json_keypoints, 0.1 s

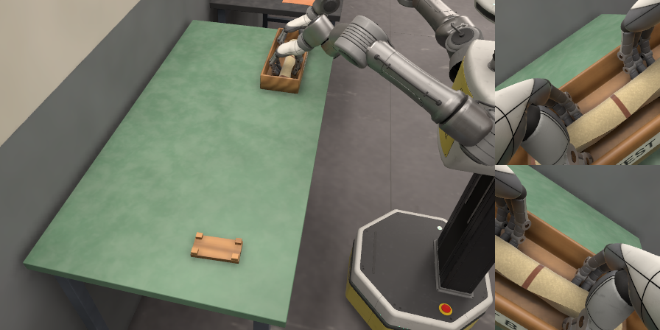R 665 -403 24, 2 10 -99, 100 5 2, 45, tips 14 21 134, 25 81 135, 6 82 135, -12 81 131. L 660 -262 24, 0 -11 -99, -100 8 -1, 45, tips 14 -21 134, 25 -81 136, 6 -82 135, -11 -81 131. Base. Camera 455 1094 894, 18 -68 -71, -97 -25 0
{"right": {"points": [663.3, -415.1, 143.6, 632.9, -404.3, 23.6, 697.8, -401.2, 25.0], "thumb": [13.7, 20.7, 134.1], "index": [25.1, 81.3, 135.1], "middle": [6.2, 82.4, 135.0], "ring": [-11.7, 81.1, 130.9]}, "left": {"points": [659.1, -249.6, 143.5, 627.3, -259.7, 23.7, 692.0, -265.0, 24.6], "thumb": [13.6, -20.6, 134.1], "index": [25.3, -81.2, 135.5], "middle": [6.4, -82.2, 134.7], "ring": [-11.3, -81.1, 131.2]}, "base": [0.0, 0.0, 0.000]}

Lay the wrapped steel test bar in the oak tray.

{"right": {"points": [663.3, -415.6, 146.2, 632.1, -404.7, 26.1, 698.3, -401.6, 27.5], "thumb": [13.7, 20.1, 133.8], "index": [25.1, 80.4, 135.3], "middle": [6.2, 83.2, 135.2], "ring": [-11.7, 82.0, 130.7]}, "left": {"points": [659.2, -250.1, 145.3, 627.1, -260.2, 25.6, 692.2, -265.6, 26.4], "thumb": [13.9, -20.4, 133.8], "index": [24.3, -81.2, 135.5], "middle": [6.4, -84.7, 134.9], "ring": [-11.4, -81.3, 131.2]}, "base": [0.0, 0.0, 0.001]}
